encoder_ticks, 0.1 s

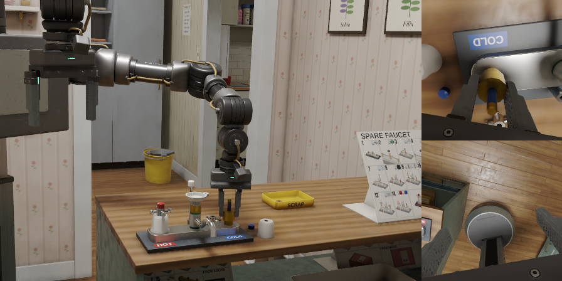R joints 129 6 -127 71 -75 47 147, 599 -156 398, 0 0 -100, 0 -100 0, 110. L joints 85 47 -103 82 -74 -1 77, 547 414 71, 0 0 -100, -74 -68 0, 32. Torso joints 767. Base. Camera 1433 -717 550, -64 75 -19, 76 65 4
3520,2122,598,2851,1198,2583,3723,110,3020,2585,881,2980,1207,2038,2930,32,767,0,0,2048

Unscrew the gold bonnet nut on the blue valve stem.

3519,2124,600,2854,1199,2581,3725,110,3021,2585,879,2985,1210,2033,3245,23,768,0,0,2048
